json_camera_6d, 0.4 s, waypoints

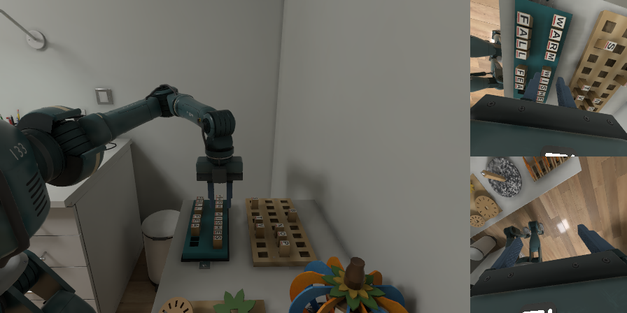R -210 148 5, -1 93 36, -22 35 -91, 110. L -38 119 694, 0 94 35, 100 -1 3, 32. Base. Camera 432, 1 -93 -36
{"right": {"position": [-0.210, 0.148, 0.005], "rotation": [0.974, 0.093, -0.204, -0.224, 0.353, -0.908], "gripper": 0.110}, "left": {"position": [-0.038, 0.119, 0.694], "rotation": [-0.033, -0.354, 0.935, 0.999, -0.008, 0.032], "gripper": 0.032}, "base": [0.000, 0.000, 0.000]}

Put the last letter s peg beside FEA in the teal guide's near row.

{"right": {"position": [-0.210, 0.148, 0.005], "rotation": [0.974, 0.093, -0.204, -0.224, 0.353, -0.908], "gripper": 0.110}, "left": {"position": [0.051, 0.099, 0.770], "rotation": [-0.032, -0.356, 0.934, 0.999, -0.011, 0.030], "gripper": 0.032}, "base": [0.000, 0.000, 0.000]}
